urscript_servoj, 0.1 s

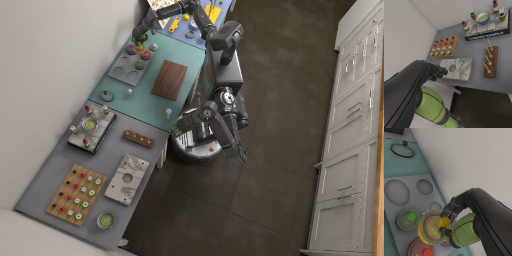R joints 88 77 -87 103 78 -56 21, 499 -375 197, -1 1 -100, 99 16 -1, 13, tips 15 32 124, 24 61 125, 6 58 124, -10 43 56, -22 42 51. L joints 105 93 -53 133 -83 105 -130, 289 368 387, 0 -1 -100, -98 -19 0, 96, tips 15 12 123, 21 -106 124, 4 -106 125, -13 -107 122, -28 -104 102. Torso joints 430. Base. Camera 454 891 1593, -16 -39 -91, -99 12 12
servoj([1.5326, 1.3436, -1.5194, 1.8031, 1.3680, -0.9745, 0.3579]) # right
rq_move(220) # right
set_thumb([0.015, 0.032, 0.124]) # right
set_index([0.024, 0.061, 0.125]) # right
set_middle([0.006, 0.058, 0.124]) # right
set_ring([-0.010, 0.043, 0.056]) # right
set_little([-0.022, 0.042, 0.051]) # right
servoj([1.8342, 1.6186, -0.9243, 2.3190, -1.4548, 1.8324, -2.2744]) # left
rq_move(0) # left
set_thumb([0.015, 0.012, 0.123]) # left
set_index([0.021, -0.106, 0.124]) # left
set_middle([0.004, -0.106, 0.125]) # left
set_ring([-0.013, -0.107, 0.122]) # left
set_little([-0.028, -0.104, 0.102]) # left
set_torso([0.430])
set_base([0.000, 0.000, 0.0000])

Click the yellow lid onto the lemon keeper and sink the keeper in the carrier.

servoj([1.5361, 1.3385, -1.5184, 1.8096, 1.3612, -0.9831, 0.3686]) # right
rq_move(255) # right
set_thumb([0.016, 0.052, 0.117]) # right
set_index([0.022, 0.050, 0.121]) # right
set_middle([0.006, 0.050, 0.121]) # right
set_ring([-0.010, 0.044, 0.056]) # right
servoj([1.8315, 1.6328, -0.9289, 2.3147, -1.4563, 1.8216, -2.2894]) # left
set_base([0.019, -0.034, 0.1008])
